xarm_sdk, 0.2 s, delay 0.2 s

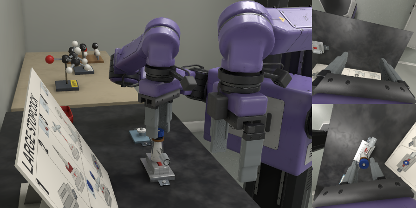R 474 -37 110, 0 0 -100, 99 14 0, 37. L 556 220 161, 0 0 -100, 48 88 0, 94. Base. Camera 1044 522 444, -67 -67 -32, -71 70 3
right.set_servo_cartesian([473.7, -36.8, 109.6, 179.8, 0.2, 98.2])
right.set_gripper_position(335)
left.set_servo_cartesian([556.3, 219.6, 161.2, -179.9, -0.2, 151.5])
left.set_gripper_position(850)
base.move(0.0, 0.0, 0.0)

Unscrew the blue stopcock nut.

right.set_servo_cartesian([474.0, -36.4, 109.2, 179.8, 0.2, 86.8])
right.set_gripper_position(336)
left.set_servo_cartesian([556.4, 219.9, 161.1, -179.9, -0.2, 151.5])
